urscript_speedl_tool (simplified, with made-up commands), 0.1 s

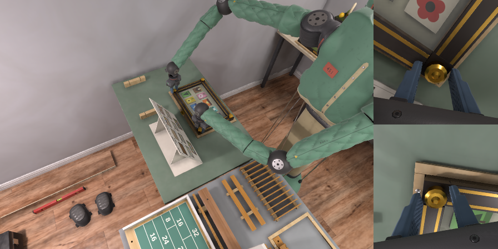R -87 1219 1133, 1 100 0, 65 0 76, 39. L 94 1219 783, 1 100 0, 76 0 -64, 39. Base. Camera 1267, 0 83 56, 100 -1 0

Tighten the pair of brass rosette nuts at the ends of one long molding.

right: speedl(in_tool([0.003, 0.008, 0.008, 0.06, 0.05, 1.93]), a=5)
right: rq_move(211)
left: speedl(in_tool([0.002, 0.006, -0.006, -0.01, 0.02, 1.89]), a=5)
left: rq_move(211)
set_base([0.000, 0.000, 0.00])
